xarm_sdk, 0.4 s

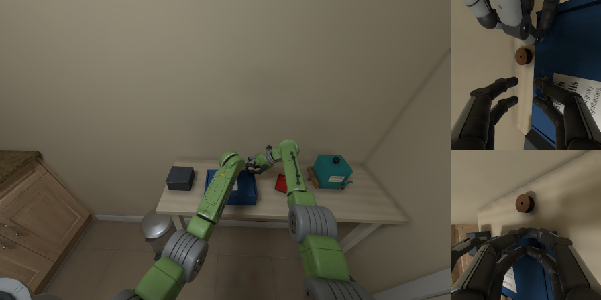R 727 -101 106, 33 53 -78, -9 -80 -59, 0, tips 19 -5 146, 18 8 146, -18 7 145, -18 -5 146. L 716 0 121, 67 2 -75, -75 -2 -67, 25, tips 18 21 147, 18 -20 147, -18 -20 146, -18 20 146. Base. Camera 122 2 725, 77 3 -64, 4 -100 0
right.set_servo_cartesian([726.5, -101.4, 105.9, -142.9, -12.3, -15.8])
right.set_gripper_position(0)
right.move_thumb(18.6, -4.7, 146.4)
right.move_index(18.4, 8.2, 146.0)
right.move_middle(-18.4, 7.5, 145.1)
right.move_ring(-18.4, -5.5, 145.8)
left.set_servo_cartesian([715.7, 0.2, 120.9, -138.2, 0.3, -88.4])
left.set_gripper_position(168)
left.move_thumb(18.5, 20.6, 146.6)
left.move_index(18.4, -20.4, 146.7)
left.move_middle(-18.4, -20.4, 146.2)
left.move_ring(-18.4, 19.9, 146.4)
base.move(0.0, 0.0, 0.0)

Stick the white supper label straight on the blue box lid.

right.set_servo_cartesian([725.7, -100.8, 105.4, -142.9, -12.3, -15.8])
right.move_thumb(18.6, -2.3, 145.3)
right.move_index(18.4, 5.2, 145.1)
right.move_middle(-18.4, 5.6, 144.2)
right.move_ring(-18.4, -1.3, 144.5)
left.set_servo_cartesian([698.0, 0.0, 107.5, -138.1, 0.0, -88.5])
left.set_gripper_position(170)
left.move_thumb(18.5, 20.7, 146.2)
left.move_index(18.4, -20.6, 146.2)
left.move_middle(-18.4, -20.6, 146.3)
left.move_ring(-18.4, 20.1, 146.5)
base.move(-0.1, 0.0, 0.0)
